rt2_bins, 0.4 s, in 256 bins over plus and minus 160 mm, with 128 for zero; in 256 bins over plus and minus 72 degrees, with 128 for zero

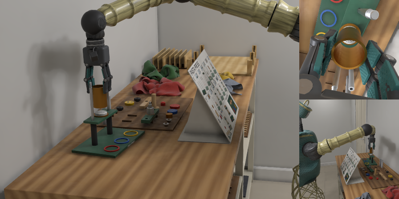R 911 -179 210, -1 1 -100, 87 -49 -2, 49. Base. Camera 1098 1524 643, -20 -94 -27, -97 22 -4

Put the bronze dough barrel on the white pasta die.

0 128 127 121 128 128 128 167 128 128 128
